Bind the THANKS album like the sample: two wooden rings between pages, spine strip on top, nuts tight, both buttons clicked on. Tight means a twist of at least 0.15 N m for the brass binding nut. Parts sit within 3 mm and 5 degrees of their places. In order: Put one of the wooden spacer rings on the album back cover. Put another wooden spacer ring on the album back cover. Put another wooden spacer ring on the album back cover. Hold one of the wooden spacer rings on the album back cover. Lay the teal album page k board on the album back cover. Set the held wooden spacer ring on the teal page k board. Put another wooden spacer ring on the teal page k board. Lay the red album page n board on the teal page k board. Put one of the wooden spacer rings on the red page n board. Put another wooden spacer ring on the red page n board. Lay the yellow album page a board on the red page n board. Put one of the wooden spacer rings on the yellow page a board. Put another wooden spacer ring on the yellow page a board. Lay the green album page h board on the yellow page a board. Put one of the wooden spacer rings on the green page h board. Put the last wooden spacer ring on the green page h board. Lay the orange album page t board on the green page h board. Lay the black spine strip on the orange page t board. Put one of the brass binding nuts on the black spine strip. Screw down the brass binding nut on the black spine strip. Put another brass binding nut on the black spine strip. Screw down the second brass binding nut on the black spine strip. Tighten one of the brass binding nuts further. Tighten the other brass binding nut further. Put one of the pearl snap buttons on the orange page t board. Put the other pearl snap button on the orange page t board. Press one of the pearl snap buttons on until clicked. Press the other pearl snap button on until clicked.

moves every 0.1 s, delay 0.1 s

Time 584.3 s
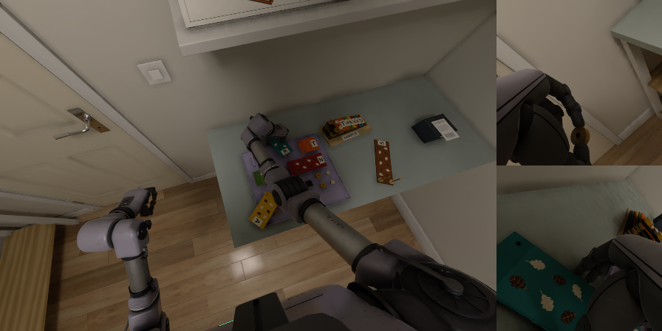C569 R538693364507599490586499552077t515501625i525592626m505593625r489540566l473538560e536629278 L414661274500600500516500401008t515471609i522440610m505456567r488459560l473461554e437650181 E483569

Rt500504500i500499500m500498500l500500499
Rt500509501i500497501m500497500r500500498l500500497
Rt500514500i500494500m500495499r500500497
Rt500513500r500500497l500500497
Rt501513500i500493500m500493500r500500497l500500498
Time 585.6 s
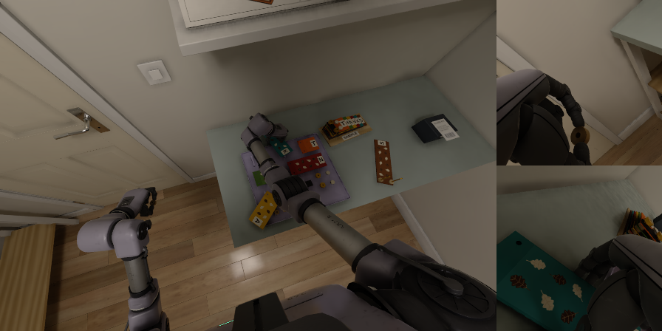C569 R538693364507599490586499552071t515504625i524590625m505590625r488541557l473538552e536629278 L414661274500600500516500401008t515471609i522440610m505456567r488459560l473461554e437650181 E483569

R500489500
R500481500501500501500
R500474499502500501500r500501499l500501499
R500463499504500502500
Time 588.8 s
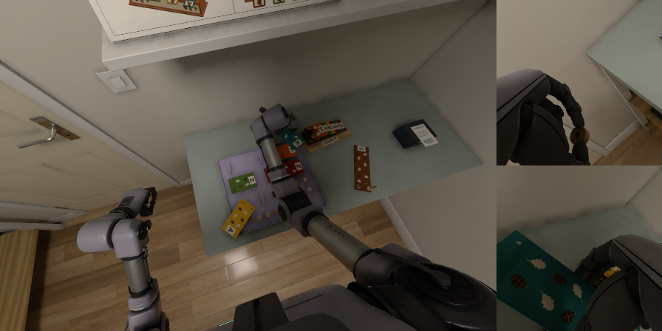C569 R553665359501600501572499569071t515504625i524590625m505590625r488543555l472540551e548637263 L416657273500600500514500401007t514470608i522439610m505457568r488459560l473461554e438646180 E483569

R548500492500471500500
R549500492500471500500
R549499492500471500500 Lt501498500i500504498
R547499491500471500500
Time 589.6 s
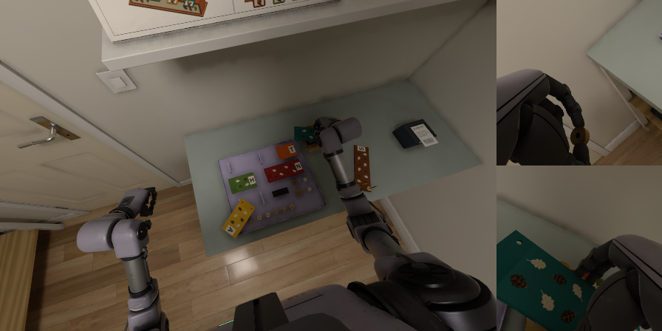C569 R592665352501600501498499600071t515504625i524590625m505590625r488543555l472540551e609635249 L416657273500600500514500401008t515471609i522440610m505457568r488459560l473461554e437646180 E483569

R549501491500471501500
R548502491499472501500
R550503491499472501500
R550504490500472501500
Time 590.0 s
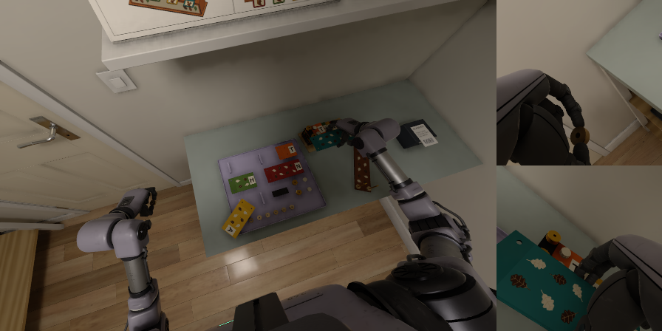C569 R611666348500600500458500591071t515504625i524590625m505590625r488543555l472540551e636611247 L416657273500600500514500401008t515471609i522440610m505457568r488459560l473461554e437646180 E483569

R550505487500472501500
R549506480500472501500
R548505474500471501500
R547505471500471501500
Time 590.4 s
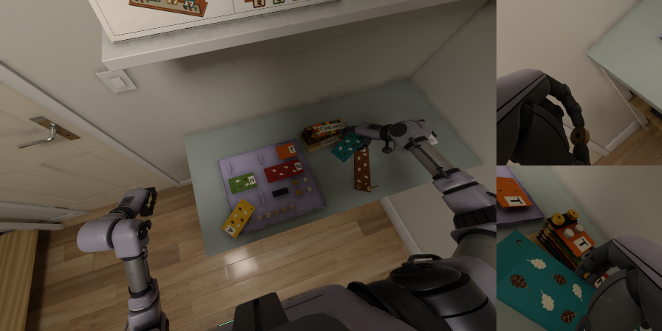C569 R631668341500600500426500568071t515504625i524590625m505590625r488543555l472540551e644595249 L416657273500600500514500401008t515471609i522440610m505457568r488459560l473461554e438646180 E483569

R547505469500470500500
R544506470500472500500
R538506473499475501500
R528506479499481501500
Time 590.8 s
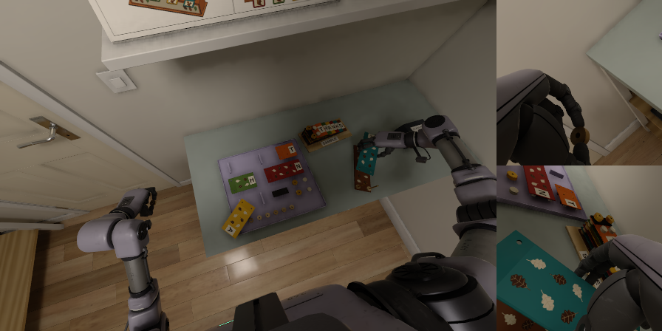C569 R649669329499600502406499535071t515504625i524590625m505590625r488543555l472540551e642596254 L416657273500600500514500401008t515471609i522440610m505457568r488459560l473461554e438646180 E483569

R517504486499487500500
R509503491498493500500
R505502495498496500500
R502501498
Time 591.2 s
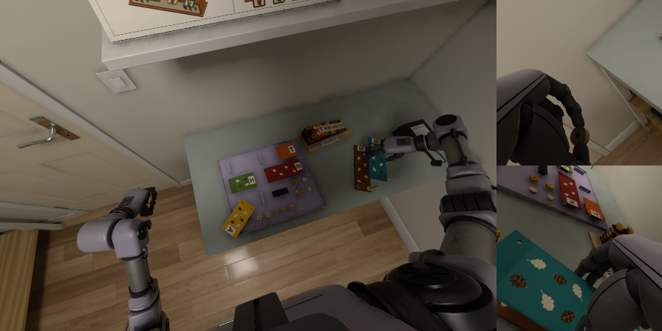C569 R654671325498600500402498522071t515504625i524590625m505590625r488543555l472540551e638599259 L416657273500600500514500401008t515471609i522440610m505457568r488459560l473461554e438646180 E483569

hold
hold
R494501492501500499500
R486503484502499499500
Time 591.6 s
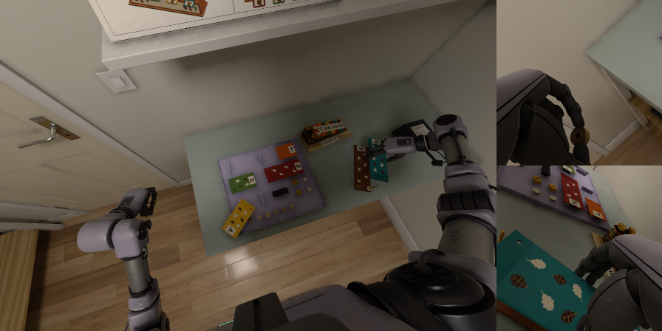C569 R654671325499600501402499522071t515504625i524590625m505590625r488543555l472540551e640598257 L416657273500600500514500401008t515471609i522440610m505457568r488459560l473461554e438646180 E483569

R484507480
R487510487
R492509494501500500500
R497505498
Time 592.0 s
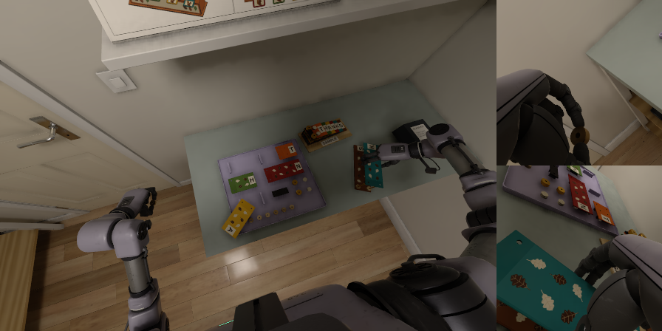C569 R648674319500600502402500521071t515504625i524590625m505590625r488543555l472540551e645591249 L416657273500600500514500401008t515471609i522440610m505457568r488459560l473461554e438646180 E483569

R500503498
R500502499500500501500
R501501500
hold
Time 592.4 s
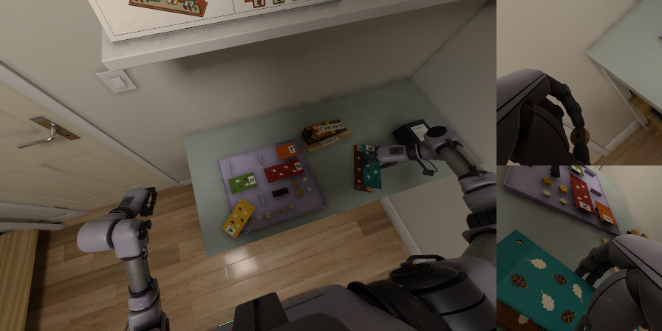C569 R649675318499600502402499521071t515504625i524590625m505590625r488543555l472540551e645592249 L416657273500600500514500401008t515471609i522440610m505457568r488459560l473461554e438646180 E483569

R501501501
R500501502
R499501501
R498500500
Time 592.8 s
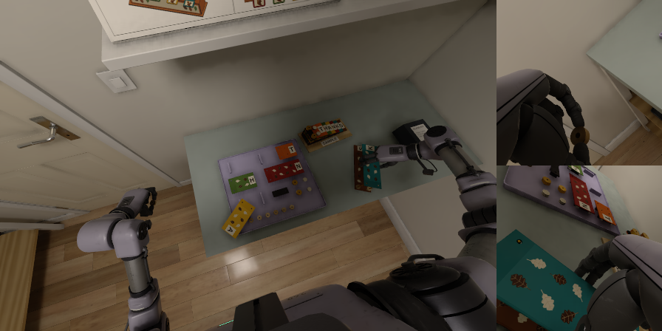C569 R649675319499600502402499521071t515504625i524590625m505590625r488543555l472540551e645593250 L416657273500600500514500401008t515471609i522440610m505457568r488459560l473461554e438646180 E483569

R499501498
hold
R501501499
R501502500
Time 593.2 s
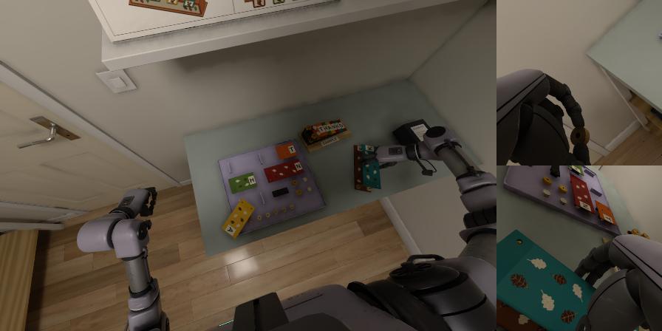C569 R648676318500600502402499521071t515504625i524590625m505590625r488543555l472540551e645593249 L416657273500600500514500401008t515471609i522440610m505457568r488459560l473461554e438646180 E483569

R501503501
R500503501
hold
hold
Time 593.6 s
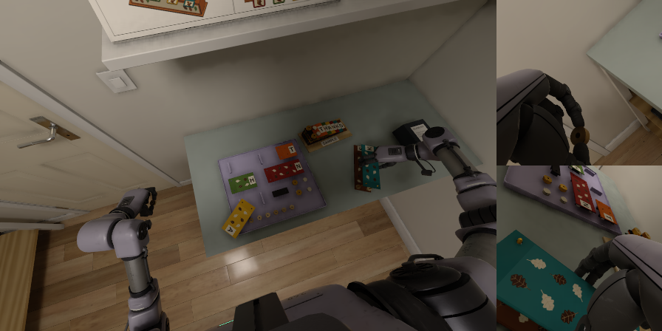C569 R649677319499600502402499521071t515504625i524590625m505590625r488543555l472540551e644595249 L416657273500600500514500401008t515471609i522440610m505457568r488459560l473461554e438646180 E483569

hold
R500501500
R500501501
R500501501
hold
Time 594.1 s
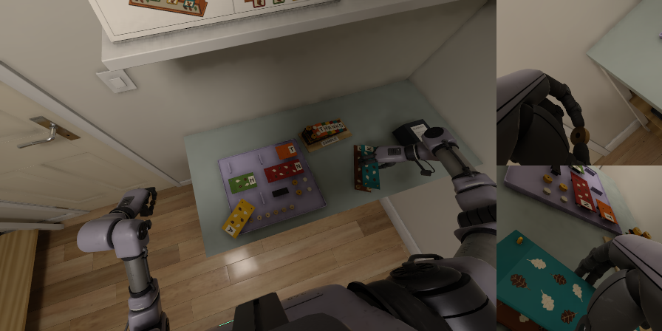C569 R649677319499600502402499521071t515504625i524590625m505590625r488543555l472540551e644595250 L416657273500600500514500401008t515471609i522440610m505457568r488459560l473461554e438646180 E483569

R500501499
hold
R500501499
hold
R500501500
hold
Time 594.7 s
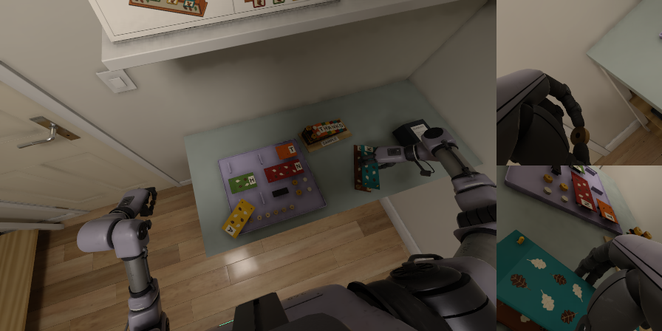C569 R649678318499600502402499521071t515504625i524590625m505590625r488543555l472540551e644596250 L416657273500600500514500401008t515471609i522440610m505457568r488459560l473461554e438646180 E483569

R500502501
R500503501
R500510500
R500517499
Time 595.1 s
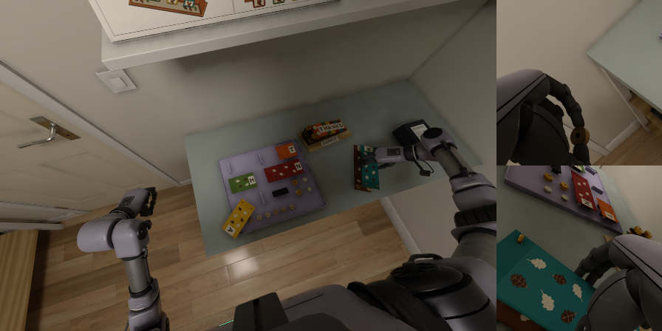C569 R649679319499600502402499521071t515504625i524590625m505590625r488543555l472540551e643598250 L416657273500600500514500401008t515471609i522440610m505457568r488459560l473461554e438646180 E483569

R500521500
R500520500
R500517501
R500513500
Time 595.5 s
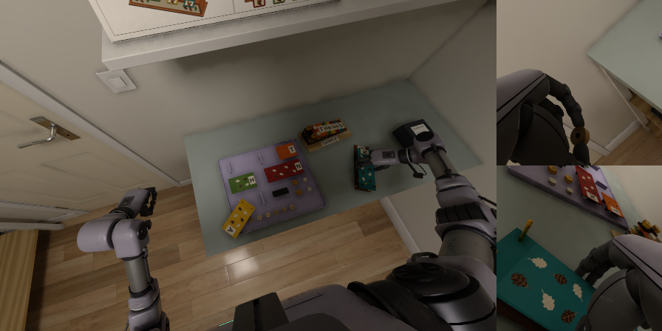C569 R649687319499600502402499521070t515504625i524590625m505590625r488543555l472540551e637606253 L416657273500600500514500401008t515471609i522440610m505457568r488459560l473461554e438646180 E483569

R499506500
R500502500 Lt502496499i500503499
hold
hold
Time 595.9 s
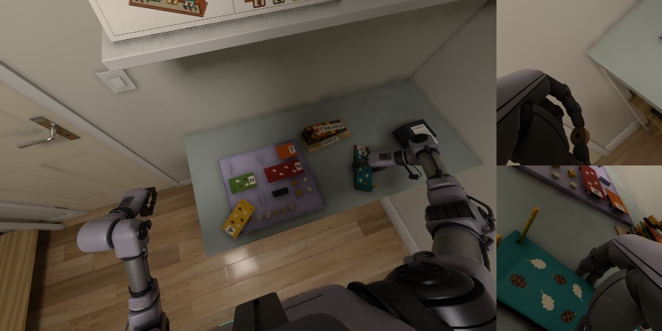C569 R649689319499600502402499521070t515504625i524590625m505590625r488543555l472540551e636607254 L416657273500600500514500401008t515471609i522440610m505457568r488459560l473461554e438646180 E483569

hold
Rt501507500i500496500m500496500
Rt500501500i500499500m500499500
Rt500499500i500501500m500501500
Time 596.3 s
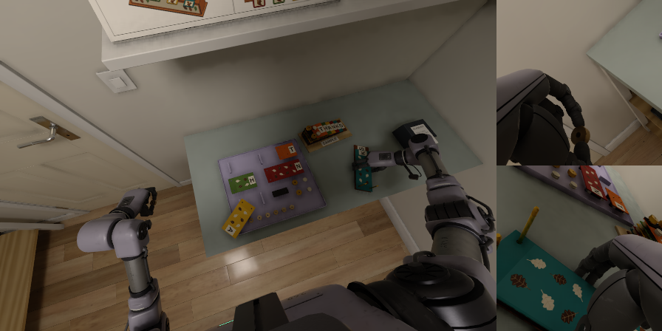C569 R648689319500600502402499521071t515504625i524590625m505590625r488543555l472540551e636607254 L416657273500600500514500401008t516470609i522440610m505457568r488459560l473461554e438646180 E483569

hold
Rt500500501i500501500m500501500
Rt500499500i500502500m500502500
Rt500496500i500505500m500505500 Lt500497499
Rt500494500i501506500m500507500r500498504l500498504
Rr500497506l501498505
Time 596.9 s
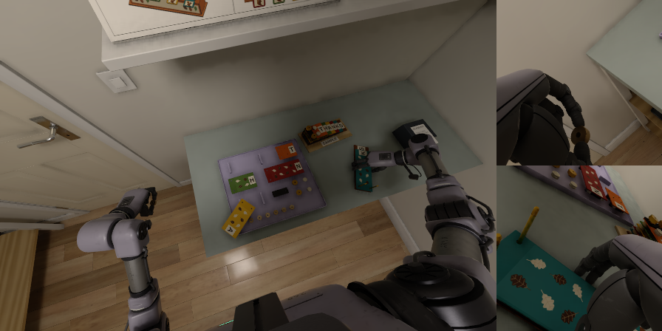C569 R649689319500600502402499521085t515497625i525597625m505597625r488542557l473539553e636607254 L416657273500600500514500401007t515470609i522440610m505457568r488459560l473461554e438646180 E483569

Rt500497500r500498508l501498506
Ri500501500l500499505
R500499500r500500504
R500495500r500500503
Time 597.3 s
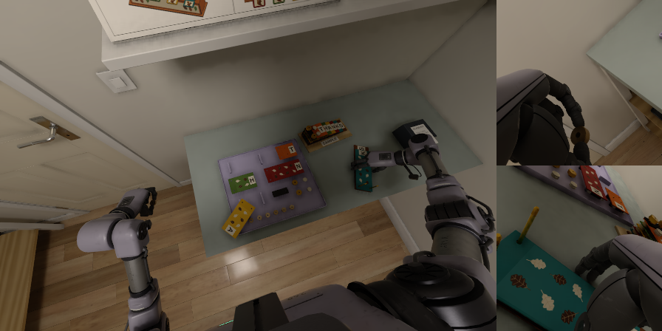C569 R648689319499600502402499521088t515496625i525598625m505598625r489540564l473537559e636607254 L416657273500600500514500401007t515470609i522440610m505457568r488459560l473461554e438646180 E483569

R500488501
R493482508
R479480522
R467481535500501500500
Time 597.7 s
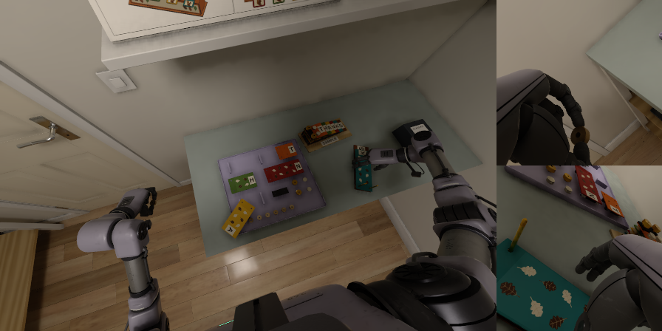C569 R643682324500600502402499521088t515496625i525598625m505598625r489540566l473537559e638604253 L416657273500600500514500401007t515470609i522440610m505457568r488459560l473461554e438646180 E483569

R459483542
R456484541500502500500
R453484536500504500500
R448483526499509500500
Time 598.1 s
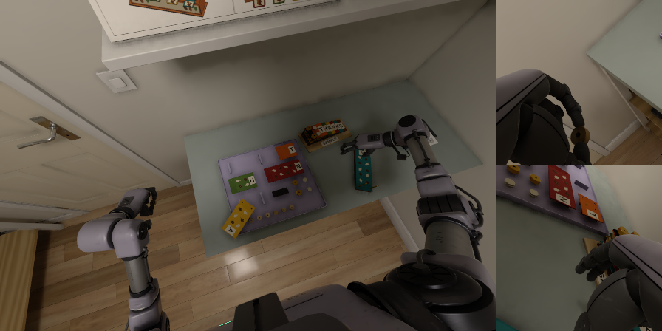C569 R628676338500600502403499524088t515496625i525598625m505598625r489540566l473537559e631610260 L416657273500600500514500401007t515470609i522440610m505457568r488459560l473461554e438646180 E483569

R446483511499514500500
R443484495500518500500
R444485482500520500500
R444486475500522501500
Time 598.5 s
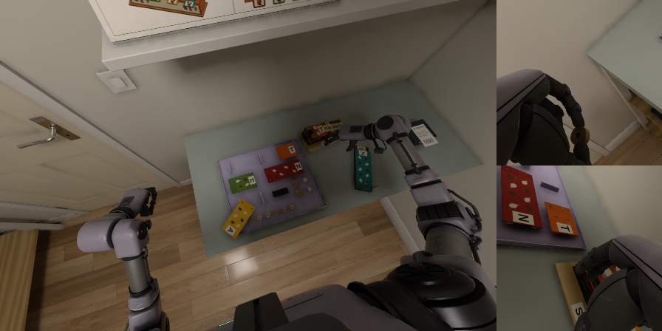C569 R605669339502600501411501546088t515496625i525598625m505598625r489540566l473537559e636609250 L416657273500600500514500401007t515470609i522440610m505457568r488459560l473461554e438646180 E483569

R443486472500523502500
R443486472500522502500
R443486473500522502500
R444486475500522501500
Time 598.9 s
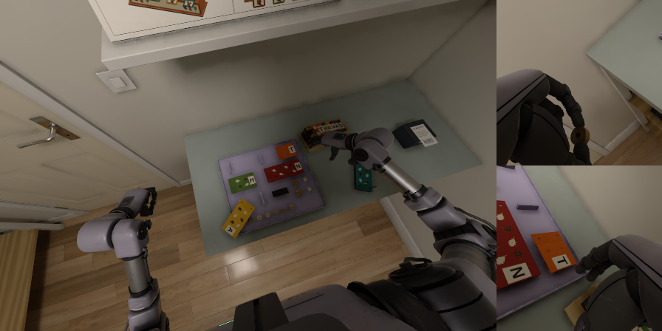C569 R582663328500600500429500571088t515496625i525598625m505598625r489540566l473537559e637613239 L416657273500600500514500401007t515470609i522440610m505457568r488459560l473461554e438646180 E483569

R449486477500521501500
R455487480500519500500
R463489483499516500500
R470492486499513500500
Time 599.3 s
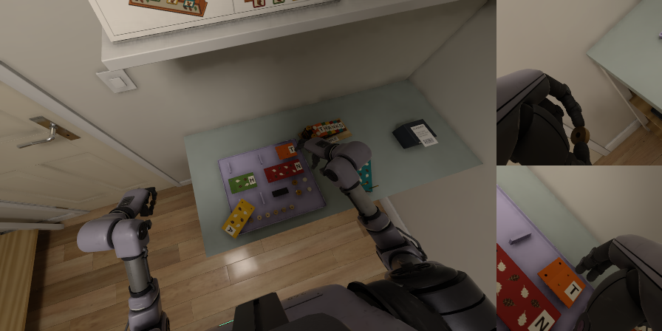C569 R562658318499600500453499588088t515496625i525598625m505599625r489540566l473537559e607640230 L416657273500600500514500401007t515470609i522440610m505457568r488459560l473461554e438646180 E483569

R484496492499507499500
R495499497
hold
hold
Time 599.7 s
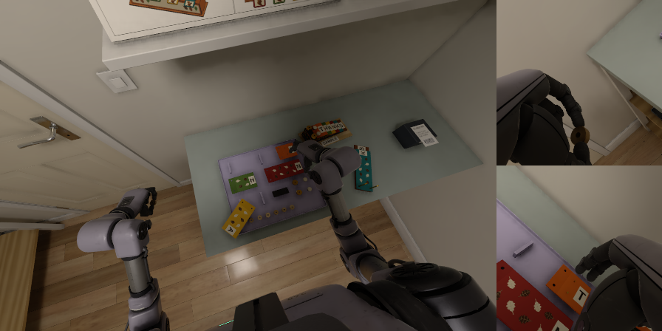C569 R560657317500600500457500590088t515496625i525598625m505599625r489540566l473537559e594646228 L416657273500600500514500401007t515470609i522440610m505457568r488459560l473461554e438646180 E483569

hold
hold
R500501500
hold
hold
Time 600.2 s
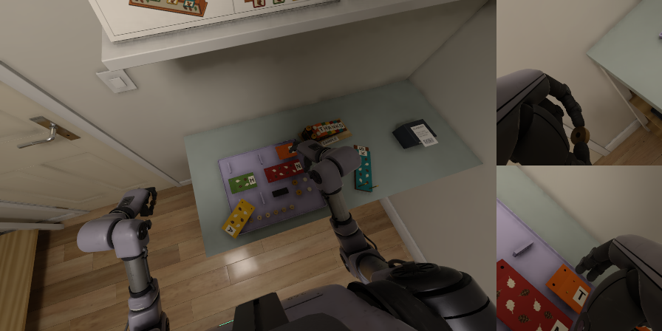C569 R559657317500600500457500590088t515496625i525598625m505599625r489540566l473537559e593646228 L416657273500600500514500401007t515470609i522440610m505457568r488459560l473461554e438646180 E483569

hold
hold
B499500497
B498498491
B495496481
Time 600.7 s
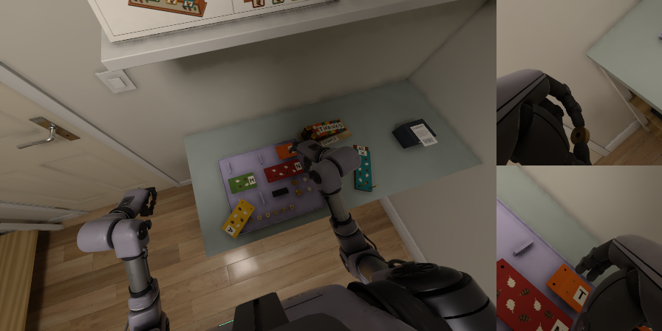C569 R560657316500600500457500590088t515496625i525598625m505599625r489540566l473537559e594646227 L416657274500600500514500401007t515470609i522440610m505457568r488459560l473461554e438646180 E483569

B492493471
R501500500 B489491461
B487490453
B485488445
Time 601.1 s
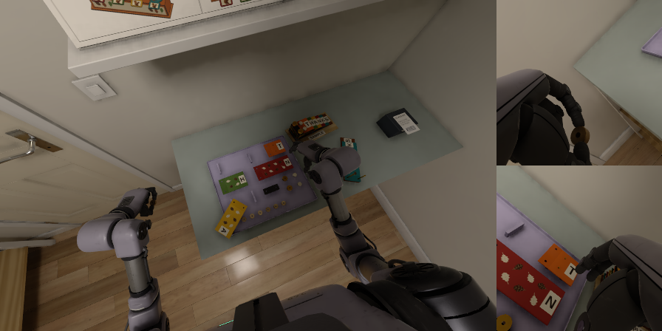C569 R563661315500600500461500592088t515496625i525598625m505599625r489540566l473537559e591651227 L417661279500600500509500400007t515470609i522440610m505457568r488459560l473461554e434651184 E483569

B483486437
B480485430
B479484426
B477483420
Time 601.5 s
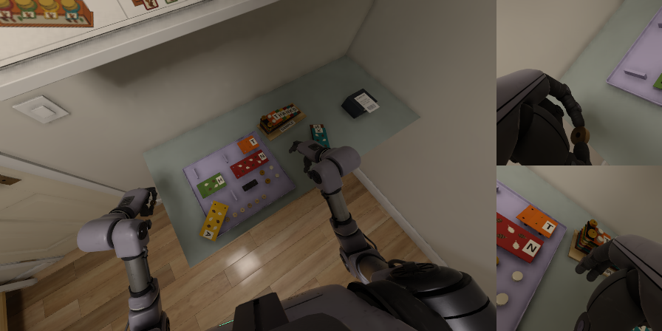C569 R568659313500600500461500592088t515496625i525598625m505599625r489540566l473537559e598648222 L423659276500600500509500400007t515470609i522440610m505457568r488459560l473461554e440649182 E483569

B477483417
B476482415
B475482413
B475481412
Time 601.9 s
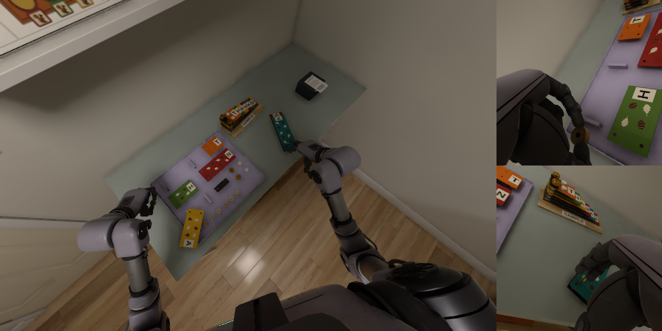C569 R563660310500600500462500593088t515496625i525598625m505599625r489540566l473537559e592649219 L417660276500600500508500400007t515470609i522440610m505457568r488459560l473461554e433650182 E483569

B476482414
B477482416
B478484422
B479485426
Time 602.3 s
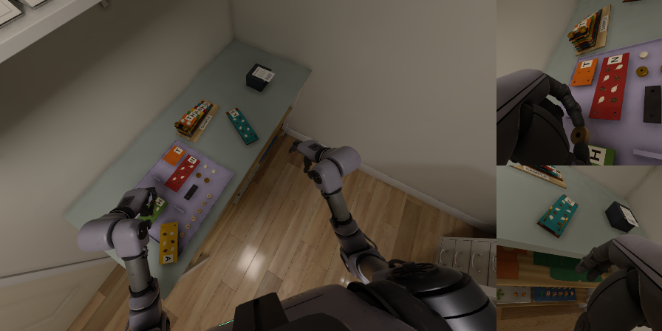C569 R564658311500600500464500593088t515496625i525598625m505599625r489540566l473537559e590647223 L418658279500600500507500400007t515470609i522440610m505457568r488459560l473461554e432648183 E483569

B480485430
B483486438
B485488446
B487490453
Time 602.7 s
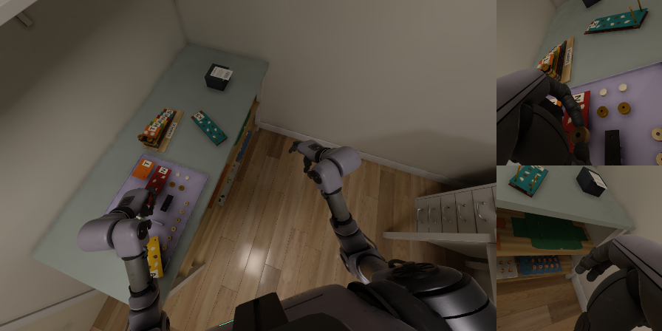C569 R559660318500600500460500592088t515496625i525598625m505599625r489540566l473537559e590649227 L414660279500600500511500401007t515470609i522440610m505457568r488459560l473461554e432649185 E483569

B490492463
B493494472
B495496483
B498498492
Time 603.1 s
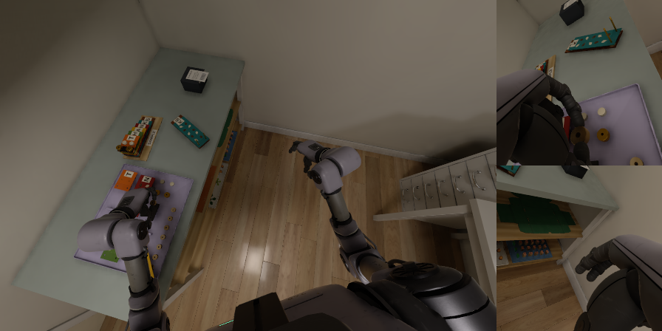C569 R556656316500600500457500590088t515496625i525598625m505599625r489540566l473537559e590645227 L413656273500600500514500401007t515470609i522440610m505457568r488459560l473461554e434646180 E483569

hold
hold
hold
hold
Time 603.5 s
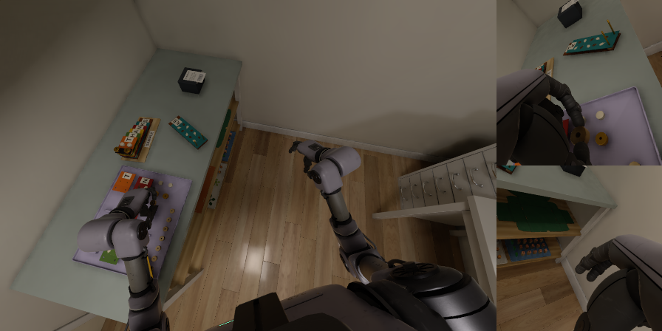C569 R553660315500600500457500590088t515496625i525598625m505599625r489540566l473537559e587649226 L410660272500600500514500401007t515470609i522440610m505457568r488459560l473461554e431649179 E483569

L504503516500501500500
L509506535500503500500
L516508553500504500500
L518509560500505500500
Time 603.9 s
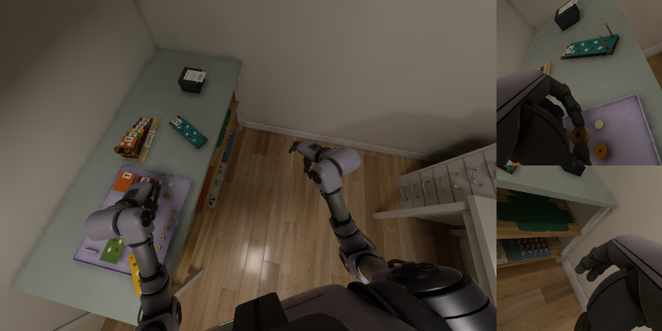C569 R553659319500600500457500590088t515496625i525598625m505599625r489540566l473537559e587648229 L412661287500600500511500401007t515470609i522440610m505457568r488459560l473461554e442651198 E483569

L518509561500505500500
L517509562500505500500
L518509564500505501500t500497499i500504498
L518510563501505501500t500496499m500499499r500500499
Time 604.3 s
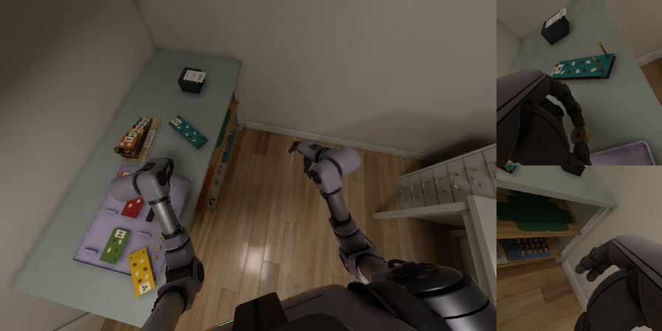C569 R553660315500600500457500590088t515496625i525598625m505599625r489540566l473537559e587649226 L421666310500600499503499400007t515470609i522440610m505457568r488459560l473461554e454647220 E483569

L517510561501505500500i500505497m500499498r500500498l500499499
L516510562501505500500t500495498r500499498l500499498
L516510562501505500500m500500498r500499498
L516510560501504500500
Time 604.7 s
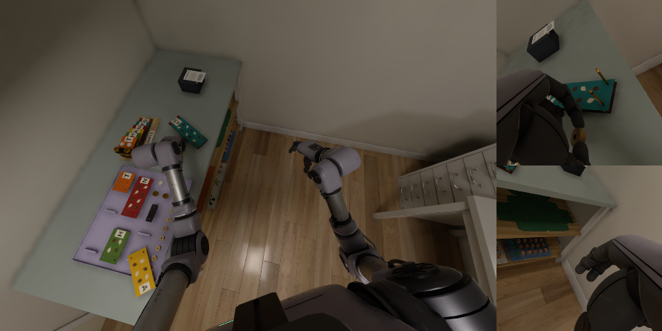C569 R553660315500600500457500590088t515496625i525598625m505599625r489540566l473537559e587649226 L428670335500600499496499400007t514470608i522441609m505456566r488458558l472461553e456637239 E483569

L513508547501503500500
L508505533501502501500
L504504519
L502503512501500500500
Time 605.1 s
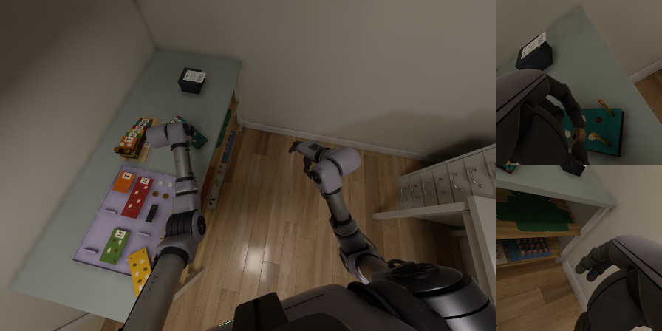C569 R553660315500600500457500590088t515496625i525598625m505599625r489540566l473537559e587649226 L432672350500600499492499400007t514470608i522441609m505456565r488458558l472461553e455627251 E483569

hold
hold
hold
hold
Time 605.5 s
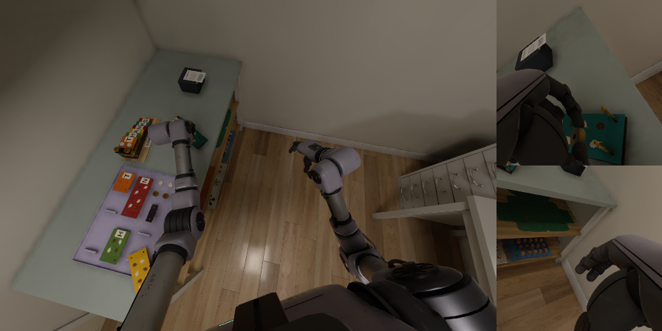C569 R553660315500600500457500590088t515496625i525598625m505599625r489540566l473537559e587649226 L432673351500600500492500400007t514470608i522441609m505456565r488458558l472461553e455626251 E483569

L500501500503503503500
L501502500506505506500
L503504500508507509500
L503504500508508511500
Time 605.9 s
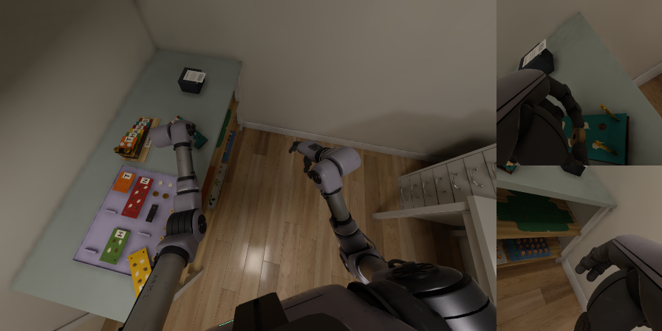C569 R553660315500600500457500590088t515496625i525598625m505599625r489540566l473537559e587649226 L432673351493600507486506401007t514470608i522441609m505456565r488458558l472461553e457629249 E483569

L503504500508509512500
L502504499508509512500t503496499
L502504499509508512500
L502504499508508511500
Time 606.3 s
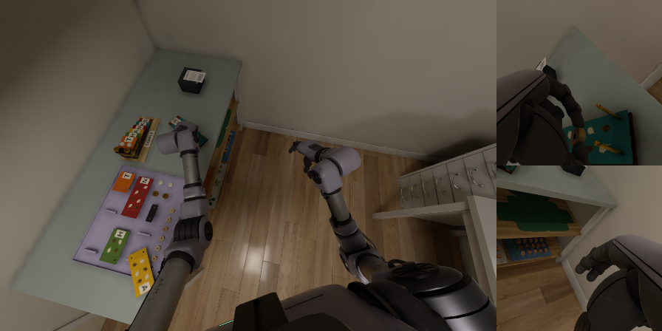C569 R553660315500600500457500590088t515496625i525598625m505599625r489540566l473537559e587649226 L433675352478595520472514405007t515470609i522441609m505456565r488458558l472461553e461633244 E483569

L502503500506506509500
L501502500504504507500
L500501500502503505500
L500501500
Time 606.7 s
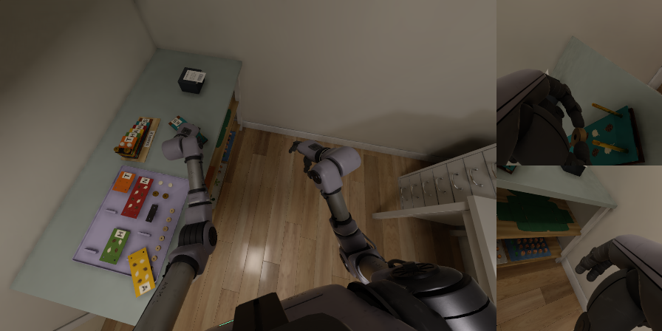C569 R553660315500600500457500590088t515496625i525598625m505599625r489540566l473537559e587649226 L433676352470591528464516408007t515470609i522441609m505456565r488458558l472461553e463635241 E483569

L500500500501501501500
hold
hold
hold
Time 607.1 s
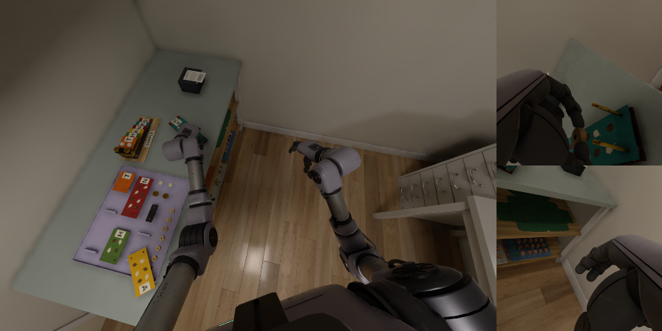C569 R553660315500600500457500590088t515496625i525598625m505599625r489540566l473537559e587649226 L433676352469591529463517409007t515470609i522441609m505456565r488458558l472461553e463635241 E483569

L500506500499501499500
L500511500
L500511500t500495498i500504499
L500508500
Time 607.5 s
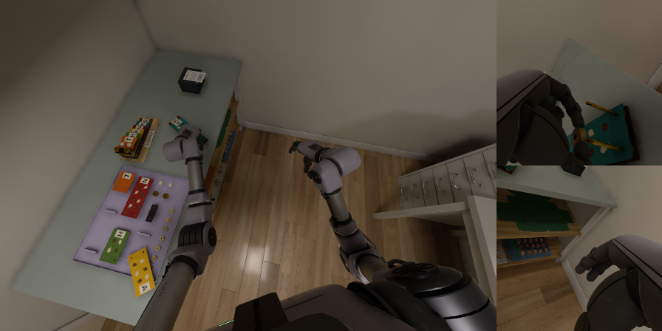C569 R553660315500600500457500590088t515496625i525598625m505599625r489540566l473537559e587649226 L433679352470591529462516409007t515470609i522440609m505456565r488458558l472461553e462635241 E483569

L500507500499500499500
L500507500499499499500
L500506501498497497500
L500506501496494495500
